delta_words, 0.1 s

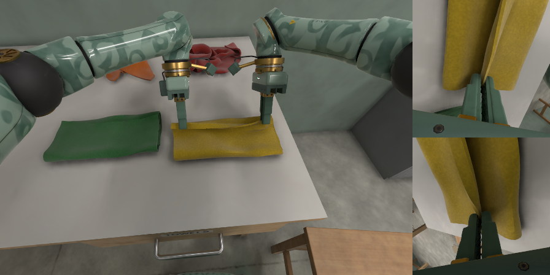R 159 384 337, 4 83 -56, -7 56 82, 4. L -62 385 320, 6 83 -55, 7 -56 -83, 4. Base. Head 0 54. Camera 1226, 0 81 58, 100 0 0

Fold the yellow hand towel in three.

R right 1 down 5 away 1 tipnear 1 close 1 L left 1 down 5 away 1 tipaway 0 close 2 B500500500 E500501
